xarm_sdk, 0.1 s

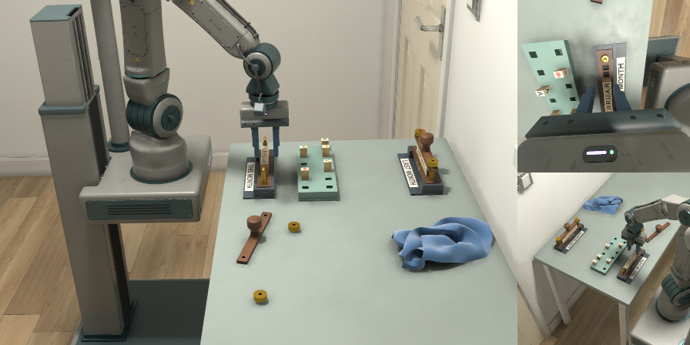R 344 -131 868, 1 1 -100, -100 -1 -1, 34. Camera 405 -1619 1594, -5 88 -47, 100 3 -4
arm.set_servo_cartesian([343.8, -130.9, 867.6, -179.7, 0.4, -89.7])
arm.set_gripper_position(262)

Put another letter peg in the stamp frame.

arm.set_servo_cartesian([368.3, -116.3, 877.0, -179.8, 0.2, -89.7])
